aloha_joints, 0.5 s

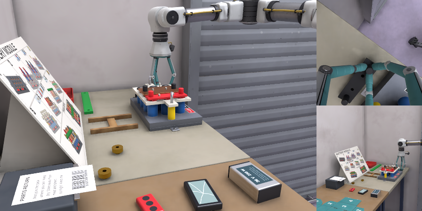R joints 111 70 -107 89 94 -86 -88, 588 -543 26, 0 0 -100, -28 96 0, 10, tips 0 -12 198, 10 6 199, -9 5 199. Torso joints 251. Base. Camera 739 512 320, -13 -94 -31, -99 13 -1
[1.930, 1.220, -1.865, 1.547, 1.646, -1.495, -1.539, 0.06, 0.000, -0.012, 0.198, 0.010, 0.006, 0.199, -0.009, 0.005, 0.199, 0.251, 0.000, 0.000, 0.000]

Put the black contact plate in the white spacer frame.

[2.073, 1.206, -1.809, 1.564, 1.688, -1.677, -1.503, 0.09, 0.000, 0.009, 0.190, -0.016, -0.010, 0.185, 0.018, -0.010, 0.185, 0.251, 0.000, 0.000, 0.000]
